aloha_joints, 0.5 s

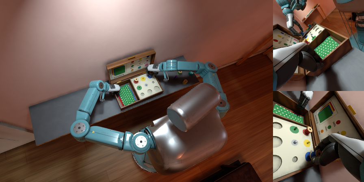R joints 80 35 -70 114 54 -74 26, 512 -67 115, 11 -10 -99, 69 72 0, 23, tips 15 26 124, 22 64 126, 4 65 126. L joints 94 60 -95 98 118 -59 -62, 476 234 66, 0 0 -100, -2 100 0, 0, tips 15 -37 124, 19 -52 125, 4 -53 125. Torso joints 251. Base. Camera 69 347 1136, 32 -23 -92, -40 -91 9
[1.641, 1.049, -1.654, 1.715, 2.060, -1.031, -1.081, 0.00, 0.015, -0.037, 0.124, 0.019, -0.052, 0.125, 0.004, -0.053, 0.125, 1.395, 0.604, -1.221, 1.993, 0.943, -1.298, 0.460, 0.24, 0.015, 0.026, 0.124, 0.022, 0.064, 0.126, 0.004, 0.065, 0.126, 0.251, 0.000, 0.000, 0.000]

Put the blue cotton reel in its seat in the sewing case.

[1.642, 1.049, -1.654, 1.716, 2.059, -1.031, -1.080, 0.00, 0.017, -0.061, 0.114, 0.020, -0.033, 0.116, 0.005, -0.047, 0.122, 1.379, 0.602, -1.229, 1.979, 0.926, -1.279, 0.453, 0.08, 0.015, 0.035, 0.122, 0.021, 0.058, 0.124, 0.004, 0.062, 0.124, 0.251, 0.000, 0.000, 0.000]
